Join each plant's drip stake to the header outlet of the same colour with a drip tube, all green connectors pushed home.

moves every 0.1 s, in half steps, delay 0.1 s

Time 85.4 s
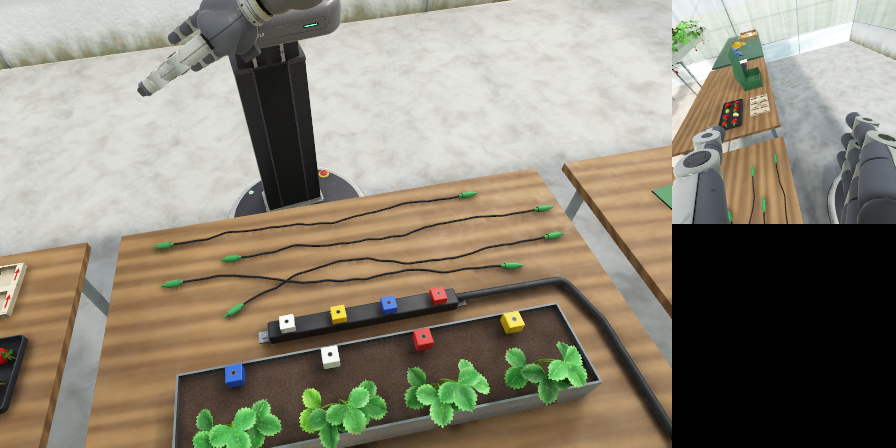C551 R420601423413549495506521598152t500408676i530590678m500590678r470590678e441501489

hold
B505500500
B518500500
B534500500
B544500500
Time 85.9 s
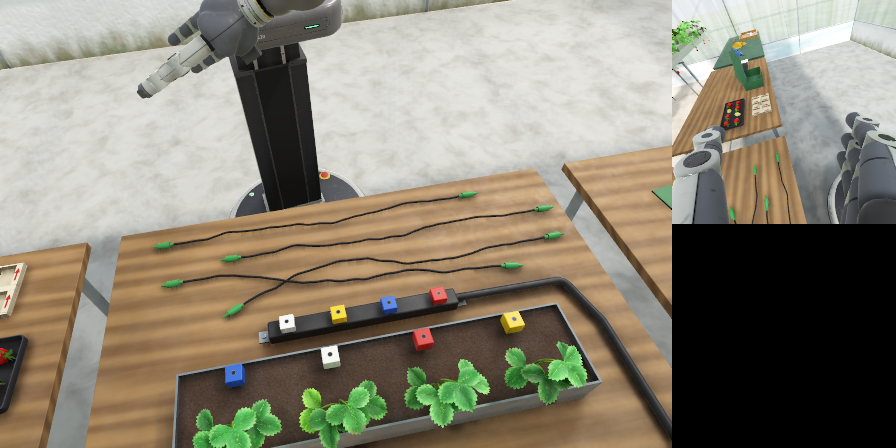C551 R421601419413549495506522597152t500408676i530590678m500590678r470590678e442501486

B544500501
B534500501
B518500500
hold
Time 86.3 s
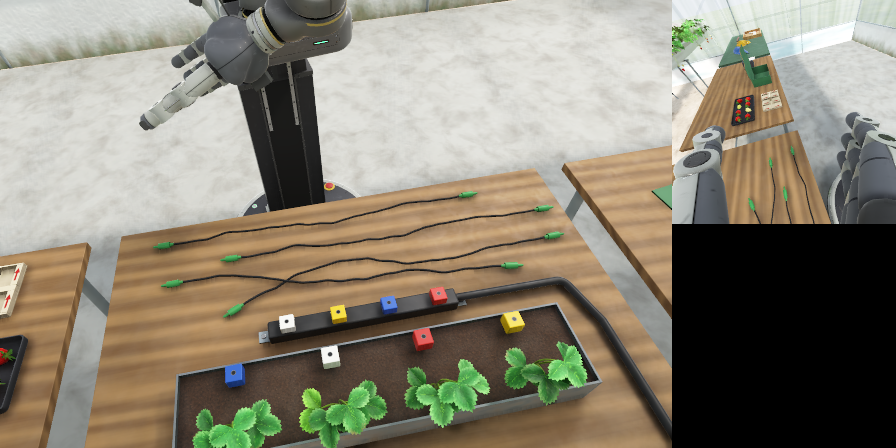C551 R427601401413549495506521598152t500408676i530590678m500590678r470590678e448501469

hold
hold
hold
hold
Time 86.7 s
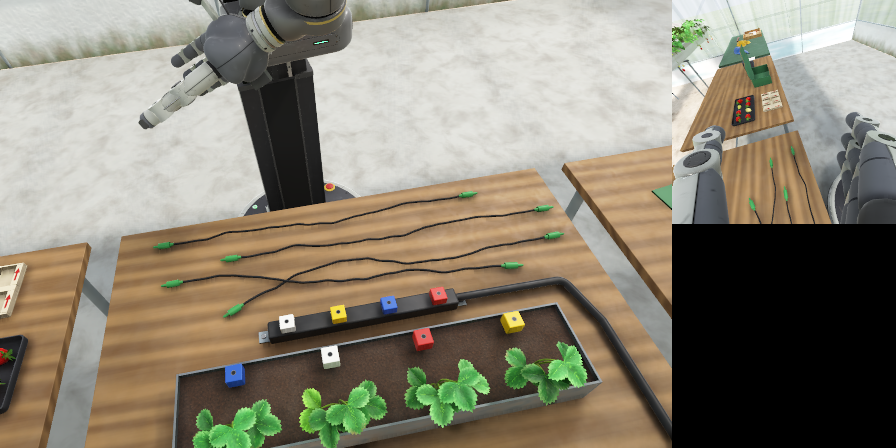C551 R427601402413549495506521598152t500408676i530590678m500590678r470590678e448501468

hold
hold
hold
Ri500501500r500501500
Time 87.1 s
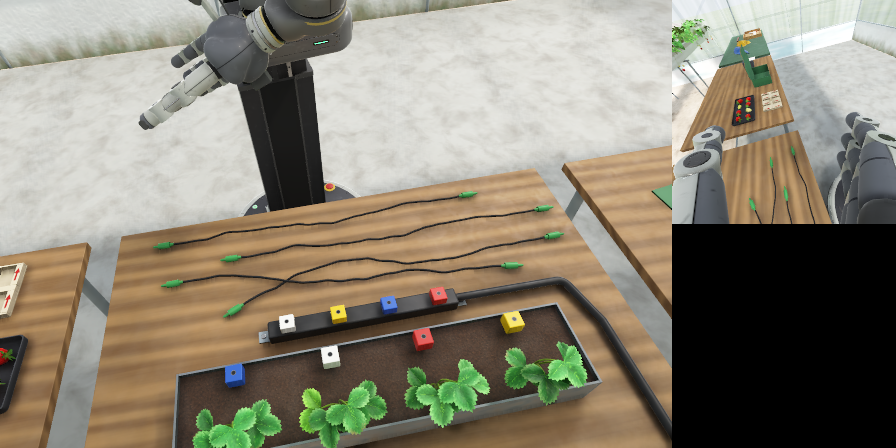C551 R427601402413549495506521598152t500408676i530590678m500590678r470590678e448501468

Ri500507497r500507497
Ri500517491r500517491
Ri500522487r500522487
Ri500517490r500517490
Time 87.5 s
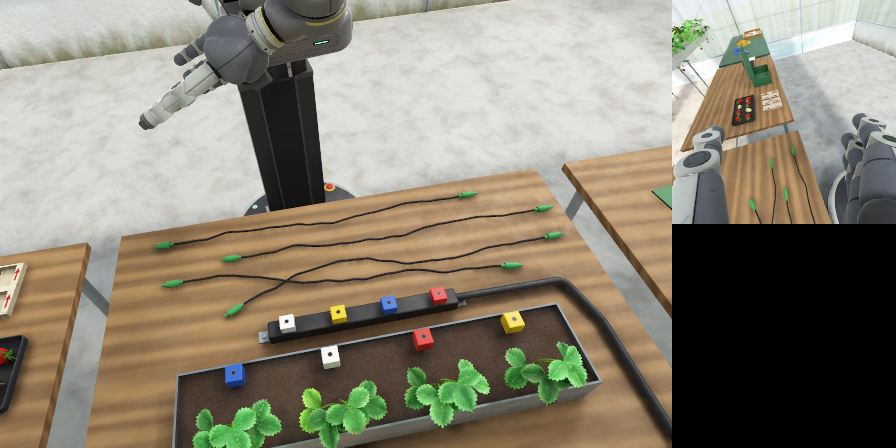C551 R427601402413549495506521598152t500408676i530601673m500590678r470601673e448501468

Ri500516489r500516489
Ri500511492r500511492
Ri500510492r500510492
hold
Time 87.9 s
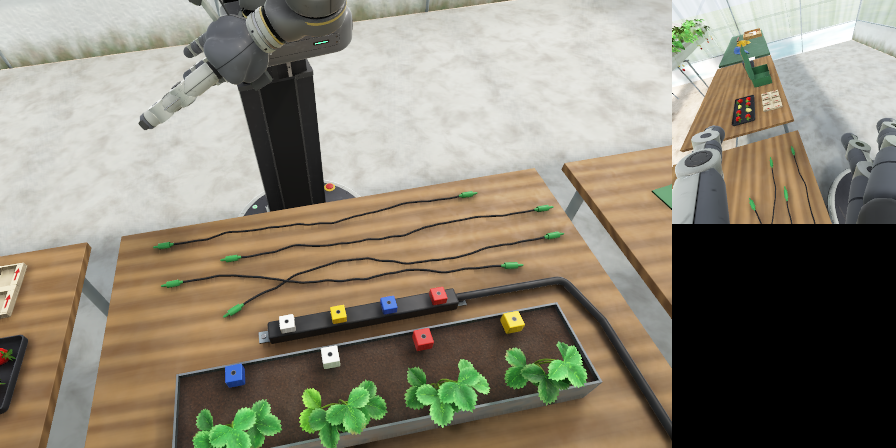C551 R427601402413549495506521598152t500407676i530621660m500590678r470621660e448501468

R504502499t500505500m500495500
R524508498t500512500m500488500
R547514494502500496500t500511500m500489500
R570522490502498487500t500510499m500490499
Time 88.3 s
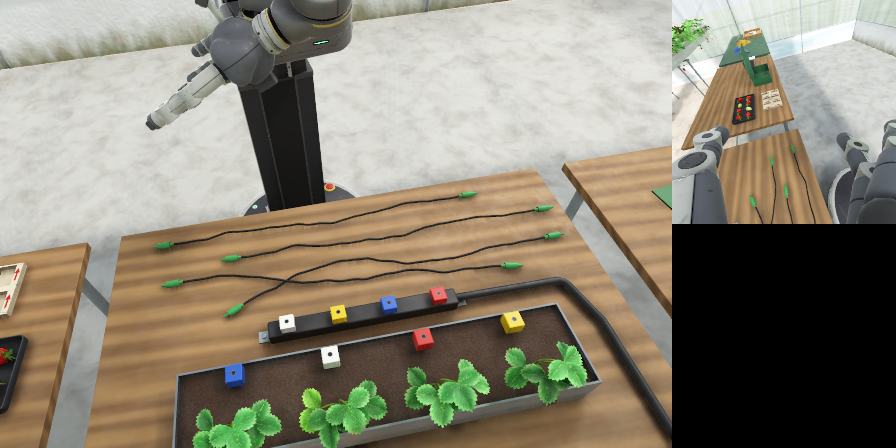C551 R430602402413549495506521598142t500416677i530625657m500581679r470625657e448502466

R585528488503498482500t500508499m500490499
R590532488505498478500t500507500m500489500e501518465
R593532486505498475500t500507500m500488500
R590532486505498475500t500507500m500488500
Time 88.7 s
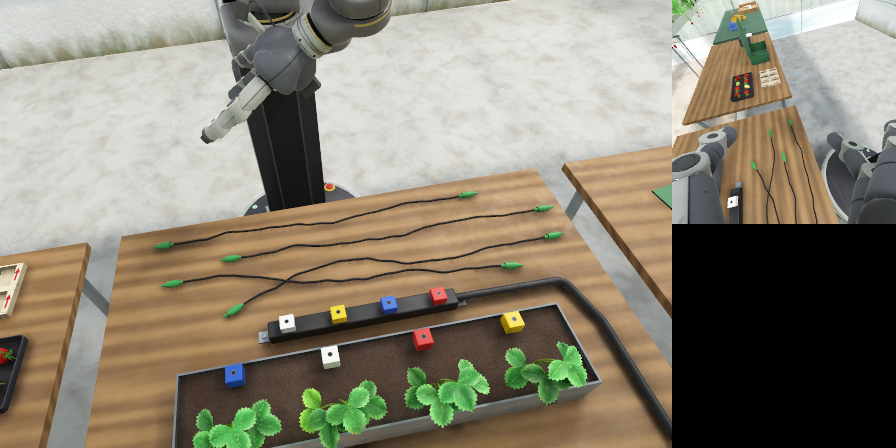C551 R450609399421561495508517598120t500425676i530625657m500568678r470625657e450505459

R592534487506498474500t500507500m500488500
R593536486505498472500t500508499m500488500
R593536486503496473500t500508499m500488500e497526460
R592536487503496473500t500509500m500495500
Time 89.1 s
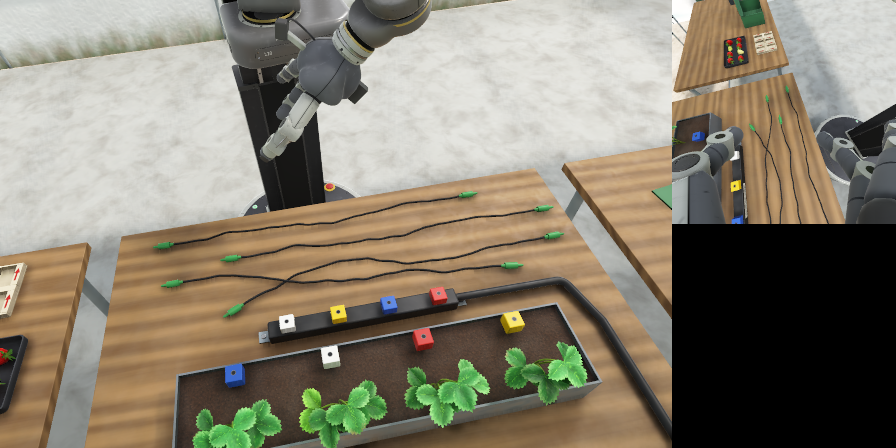C551 R471617396434575497509512599096t500434676i530625657m500553678r470625657e451510451

R592536484505498472500t500509500m500495500
R592538484505498472500t500510500m500496499
R592538484505496472500t500510500e500538457
R592538487505496472500t500510499e500540457
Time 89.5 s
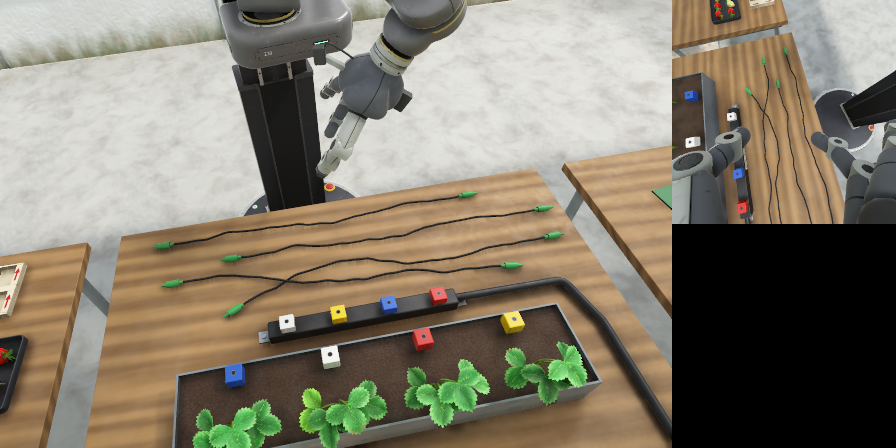C551 R492625393450586500509506599080t500444676i530625657m500547677r470625657e453517441

R590540486503498473500t500502500i500499501m500493499r500499501e503542458
R590540486503498473500t500510499i500494505m500480496r500494505
R590542486505496472500t500503500i500499500m500496499r500499500
R590542486504498470500t500511499i500496503m500491498r500496503
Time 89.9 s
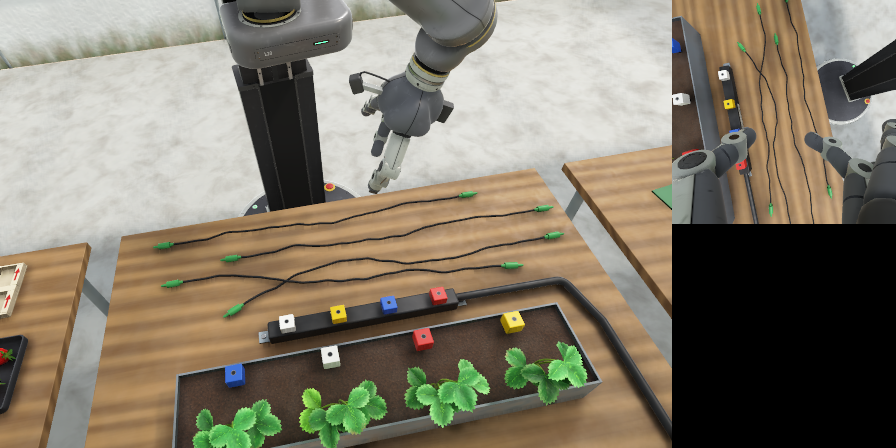C551 R512634391467594502508500600059t500452675i530622659m500534675r470622659e455527432

R590542486504498470500t500499499i500504497m500512502r500504497e506552461
R590542486505496472500e506558461
R589544484503496473500e510560462
R589544484502498472500
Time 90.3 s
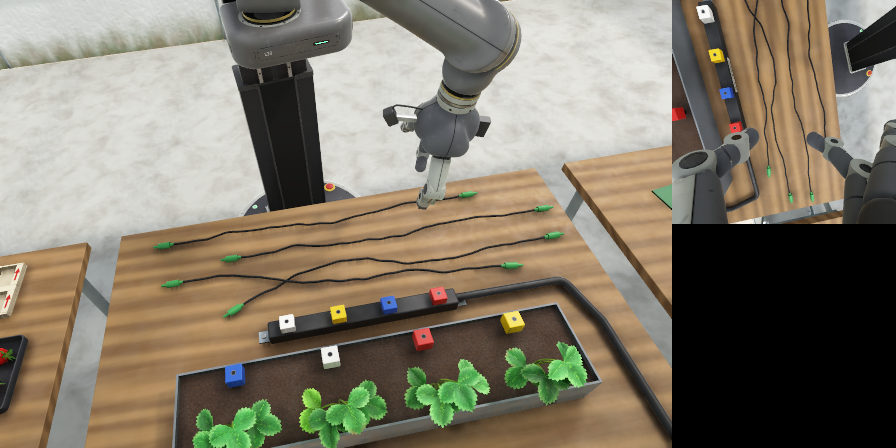C551 R533644388486599506506495600066t500454675i530625657m500543677r470625657e458538423

R589544484504498470500m500502500
R588546485505498472500
R588548485503498473500
R588550485502498472500
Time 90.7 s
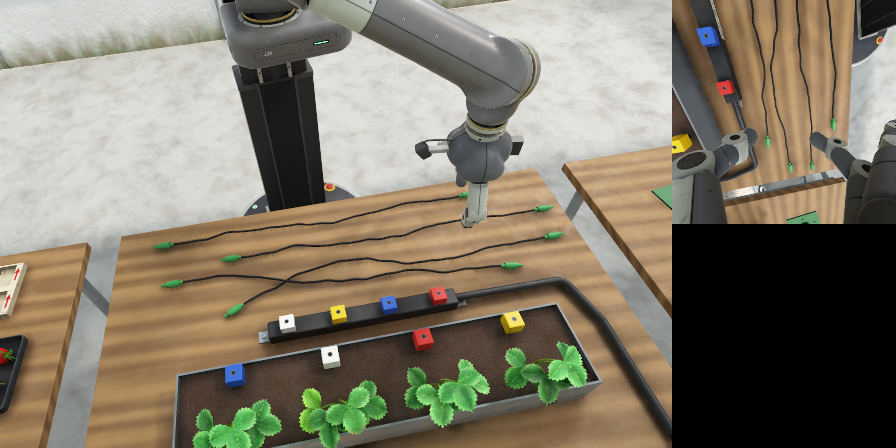C551 R553654385505599510503490599070t500452674i530625657m500545677r470625657e463552416

R586552487502498472500e516578476
R582558485502498472500
R575564486502498475500
R552572490501498483500
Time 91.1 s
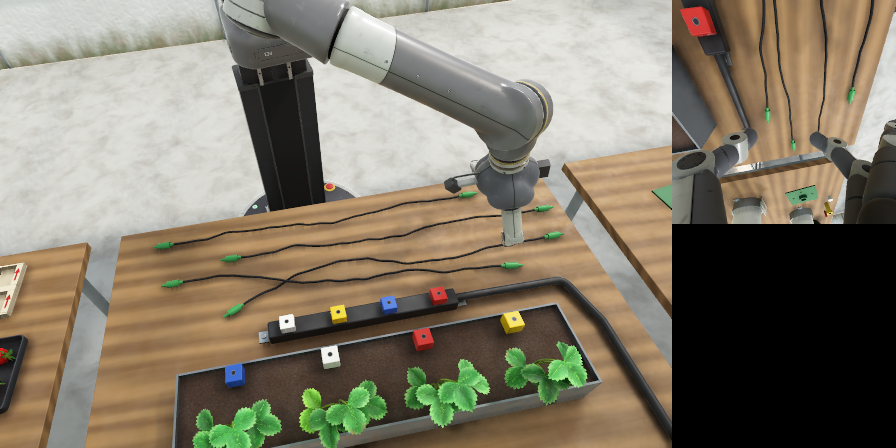C551 R572666382524596513500486599070t500452674i530625657m500545677r470625657e468568411

R532574494501498489500
R515562495499500493500
R503544497
R499524498
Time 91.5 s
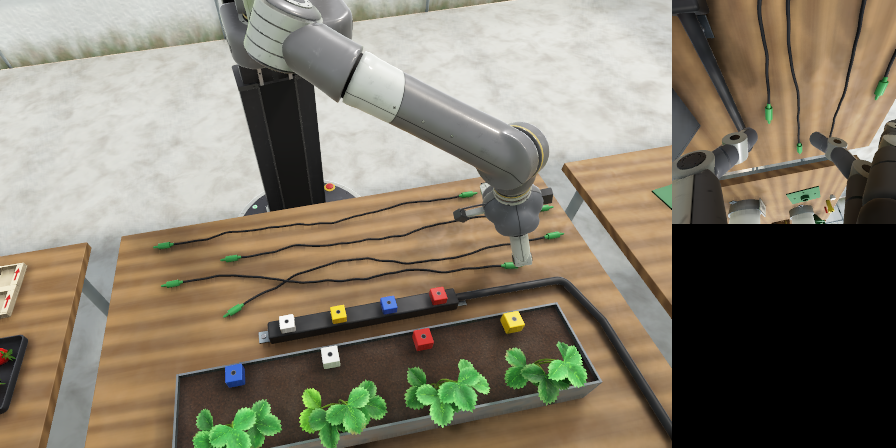C551 R579680381530594515498485599070t500452674i530625657m500545677r470625657e473581410

R499510498
R499502498
hold
hold
R502518506
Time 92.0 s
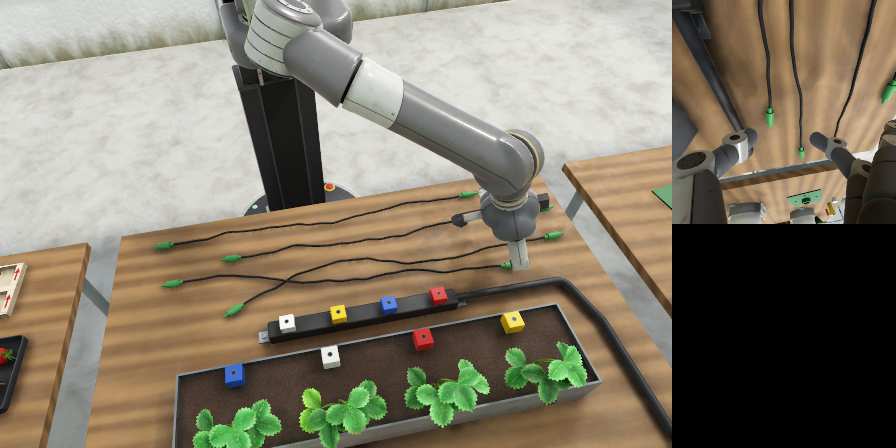C551 R579683381530594514498486599070t500452674i530625657m500545677r470625657e473583410

R503538510500502500500e500524500
R503544510e500528500
R501540504e500526497
R500530500
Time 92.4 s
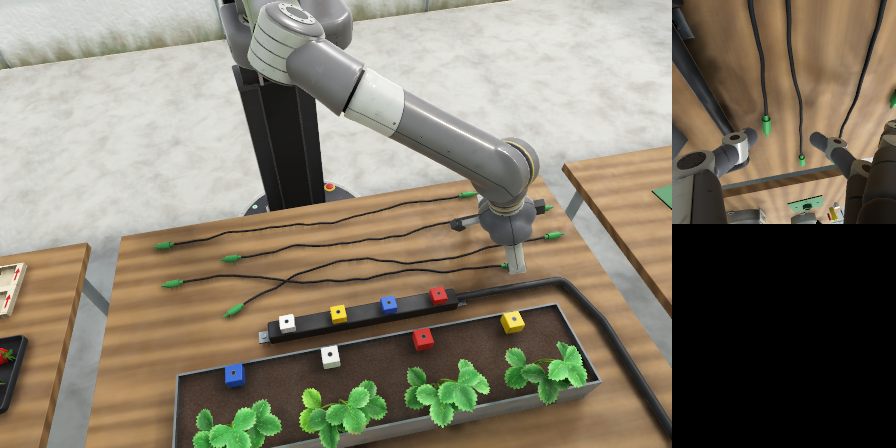C551 R579689383531594514499486599070t500452674i530625657m500545677r470625657e474588410

R500522500t500502498m500499498
R500514500t500505499i500499501m500493499r500499501
R500514503t500511498i500495504m500483497r500495504
R501516504500500500500t500519496i500493506m500472493r500493506
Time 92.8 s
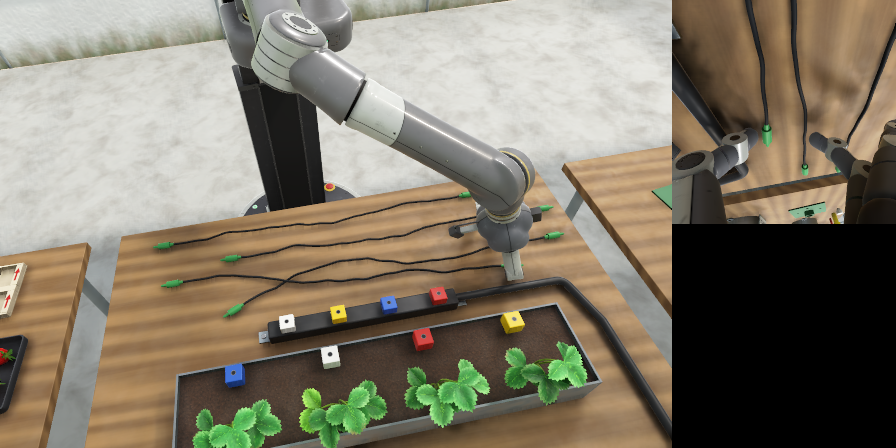C551 R579694382531594513499486599066t500454673i530625657m500543676r470625657e475591410

R502518509t500521495i500492506m500472491r500492506
R502518509t500523492i500492506m500472487r500492506
R502516506t500516492i500492506m500484485r500492506
R502514506t500491494i500509493m500520494r500509493
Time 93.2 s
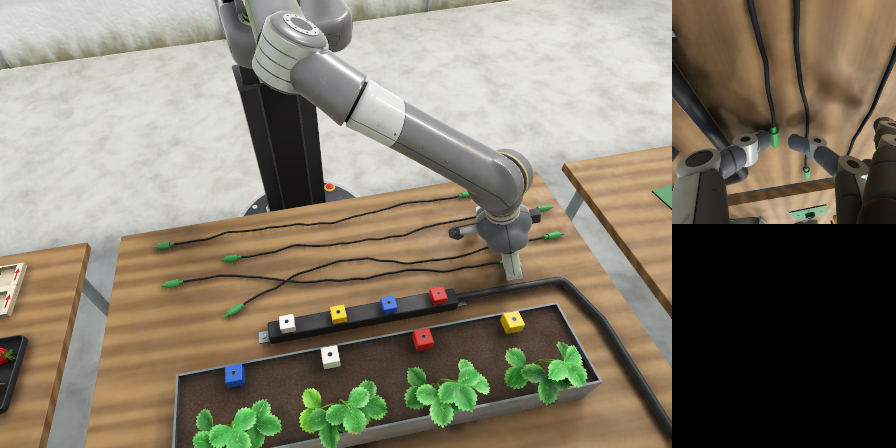C551 R580696383531594512499488599014t500474668i530616664m500511666r470616664e475591410

R501510504t500488490m500523498
R503508503t500477494m500528501
R503506500t500488499m500511501
Rt500497501m500503500
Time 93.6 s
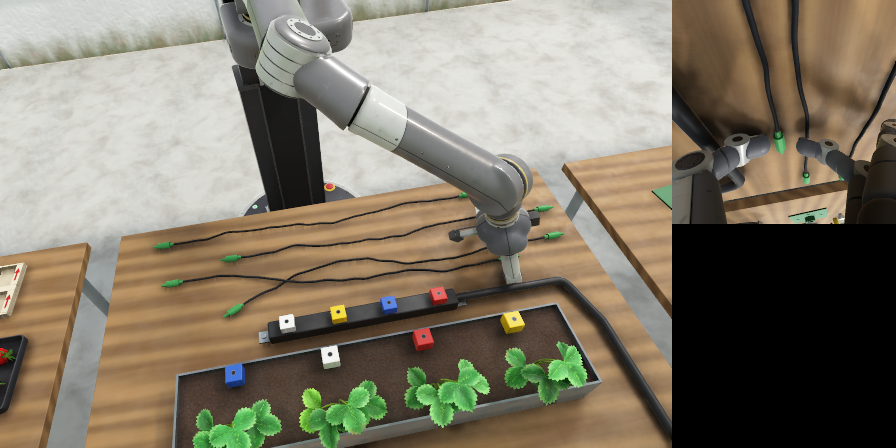C551 R580698383531594513499486599037t500468657i530623658m500528660r470623658e476593410

R500502500497500500500m500496500
R500502500494500500500t500503501
R500502503494500500500t500503501m500495500
R500502503494500500500m500496500
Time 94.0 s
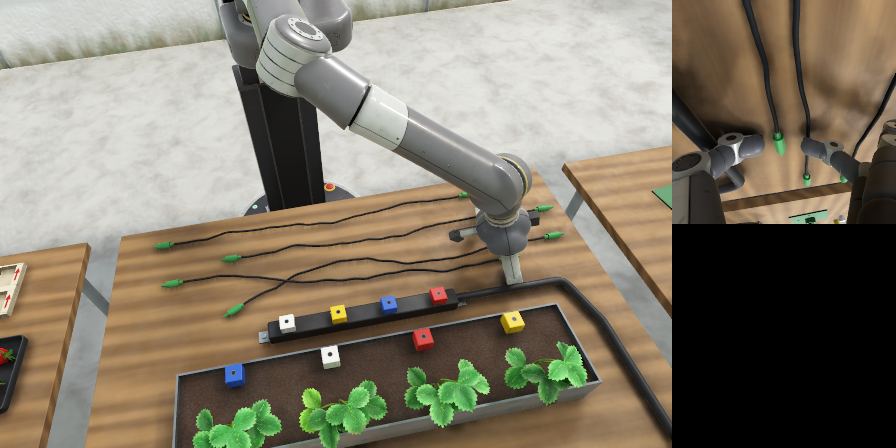C551 R581699383531594511499489599042t500465657i530624657m500530660r470624657e476592410

R498502501494500500500t500506500m500495500
R500502500494500500500m500496500
R501500502496500501500t500505500
R501500502t500504500
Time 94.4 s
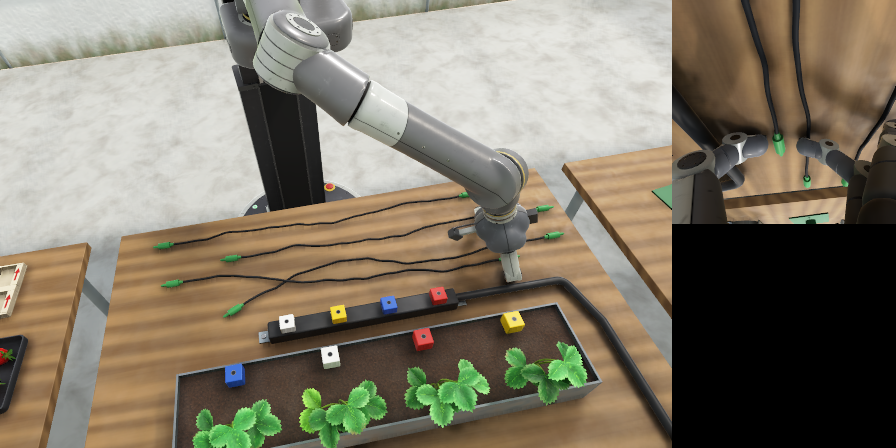C551 R580699383531595507499493600032t500470658i530624657m500525660r470624657e475591410

Rt500504500
Rt500500499m500497499
Rt500505497i500498502m500489496r500497502
Rt500511494i500495505m500479489r500495505
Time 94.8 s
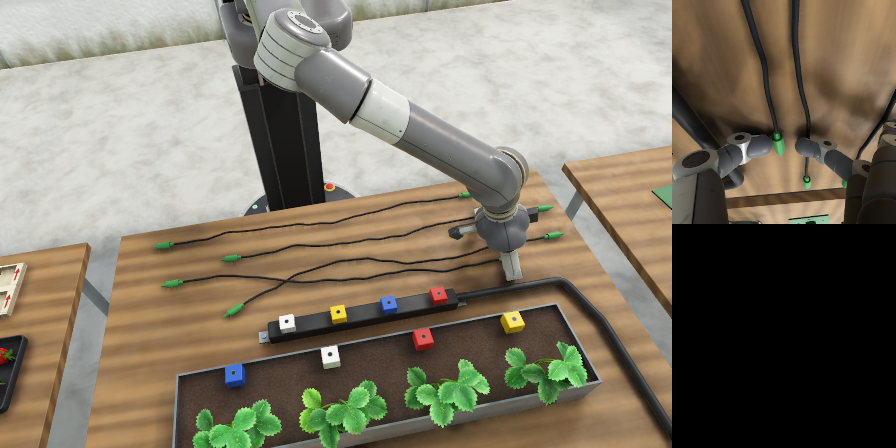C551 R581699384531595506499494600026t500473658i530624657m500523660r470624657e476590410

Rt500518491i500491507m500473484r500493506
Rt500498502i500502498m500504504r500503497
Rt500499503i500505496m500514510
R500502500497500500500t500495504i500506495
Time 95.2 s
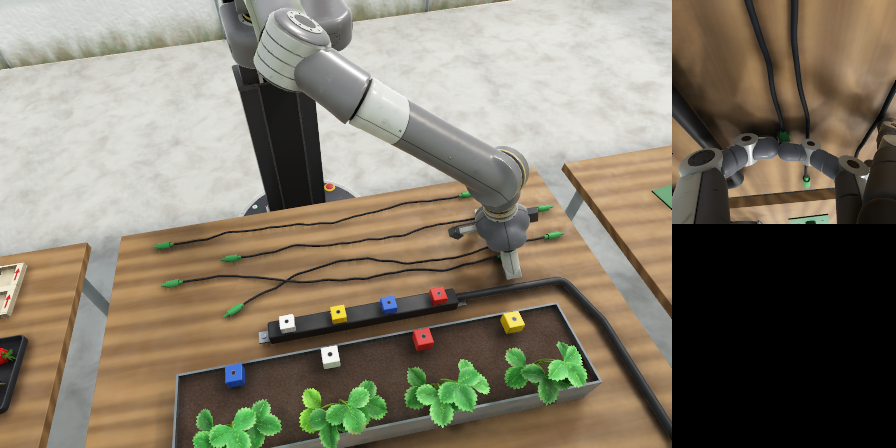C551 R581699384531595506499494600000t500482654i530620661m500503650r470619662e476590410

Ri500502498m500517510
R501510502500500500500m500514509
Ri500499500m500514509
Rm500502502r500501500
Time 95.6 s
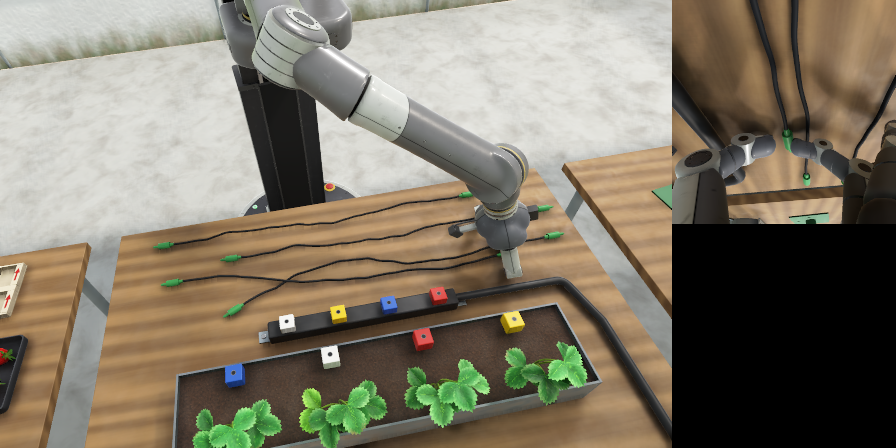C551 R580698384531595505499495600021t500478658i530625657m500522661r470624657e475589410

Rm500497499
Ri500501500m500495498
Rm500496498
hold
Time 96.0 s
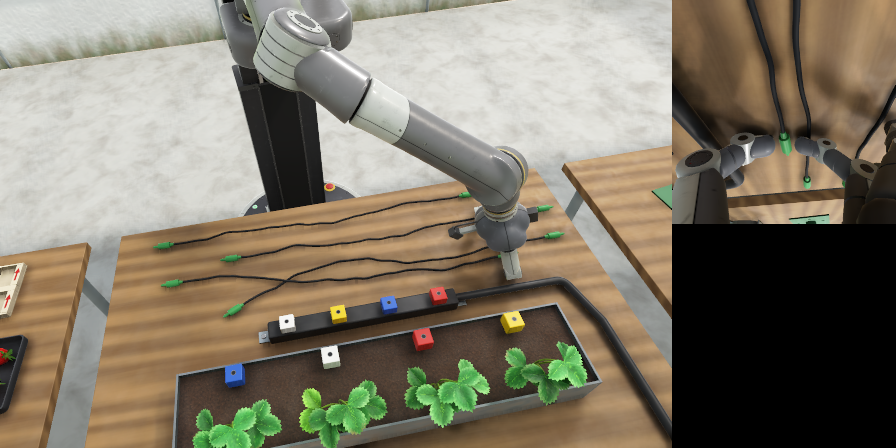C551 R581699384531595505499495600022t500477658i530625656m500523662r470625657e476590410

R497502500
R497510500
R497514500501500502500
R497514503t500500501
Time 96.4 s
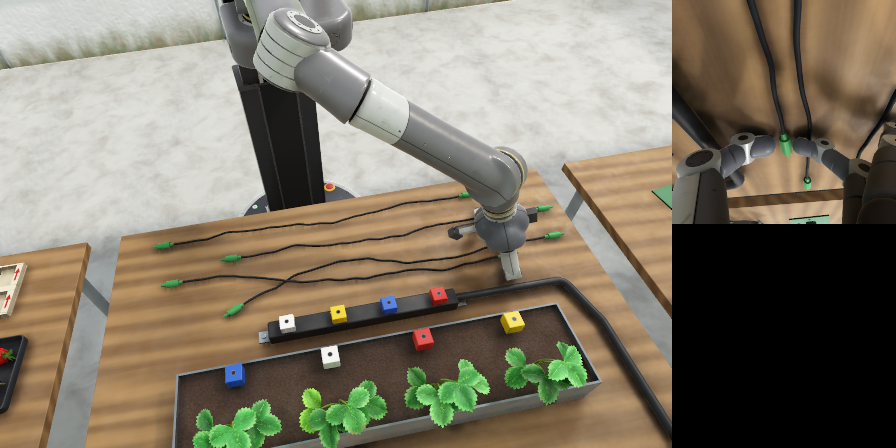C551 R580699383531595505499495600020t500478657i530625657m500521661r470625657e476590410

R495516504t500503501m500495500
hold
R495514504503500500500m500495500
Rt500502501m500495500
